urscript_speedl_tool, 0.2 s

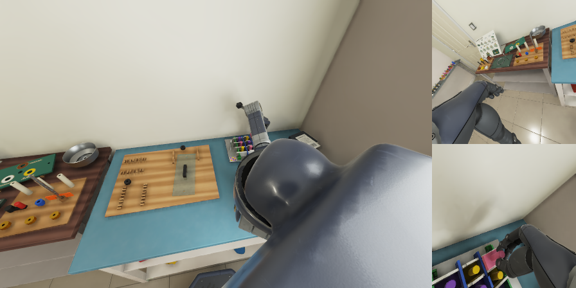R 237 578 709, -1 100 7, 73 -4 68, 5, tips 15 33 125, 25 57 126, 6 50 123, -10 43 56, -22 42 51. L -497 318 -193, 0 100 0, 79 0 -62, 96, tips 15 12 123, 21 -106 124, 4 -106 125, -13 -107 122, -28 -104 102. Base. Head -52 44. Camera 692, 0 70 72, 100 0 0

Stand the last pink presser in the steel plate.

speedl(in_tool([0.006, 0.000, 0.009, -0.01, -0.31, -0.01]), a=5) # right
rq_move(255) # right
set_thumb([0.000, 0.000, 0.000]) # right
set_index([0.000, 0.000, 0.000]) # right
set_middle([0.000, 0.000, 0.000]) # right
set_ring([0.000, 0.000, 0.000]) # right
set_little([0.000, 0.000, 0.000]) # right
speedl(in_tool([0.000, 0.000, 0.000, 0.00, 0.00, 0.00]), a=5) # left
rq_move(0) # left
set_thumb([0.000, 0.000, 0.000]) # left
set_index([0.000, 0.000, 0.000]) # left
set_middle([0.000, 0.000, 0.000]) # left
set_ring([0.000, 0.000, 0.000]) # left
set_little([0.000, 0.000, 0.000]) # left
set_base([0.000, 0.000, 0.00])
set_head([0.00, 0.00])
